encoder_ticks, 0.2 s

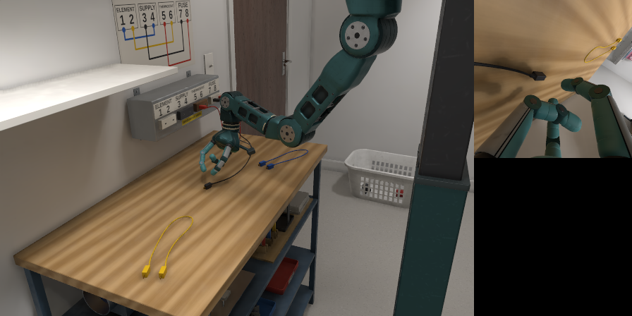R joints 18 29 78 8 -108 -92, 544 -23 60, 17 71 -68, 16 66 73, 34, tips 0 29 106, 20 12 152, -20 12 153. Torso joints 718. Base. Camera -57 1010 603, 40 -83 -39, -90 -43 -4
2253,2381,2940,2135,820,999,34,0,29,106,20,12,152,-20,12,153,718,0,0,2048

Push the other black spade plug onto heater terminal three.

2249,2374,2917,2123,857,1012,34,0,29,106,21,12,152,-21,12,152,718,0,0,2048
